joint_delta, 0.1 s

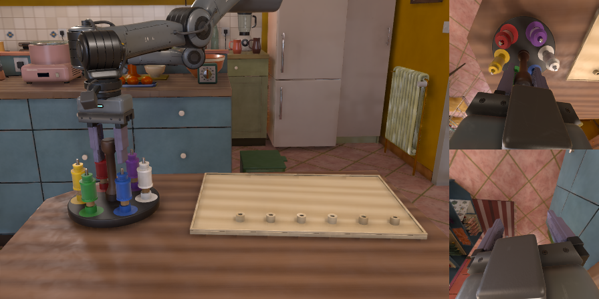R joints 11 0 2 89 -1 -100 -1, 497 -261 908, 0 0 -100, 0 -100 0, 94. L joints 45 25 22 40 74 -91 136, 490 626 977, 0 0 -100, -88 47 0, 40. Torso joints 568. Base. Camera 484 1438 1247, -26 -91 -31, -96 28 -1

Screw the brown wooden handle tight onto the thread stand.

L500501497501501497495483 B500500500
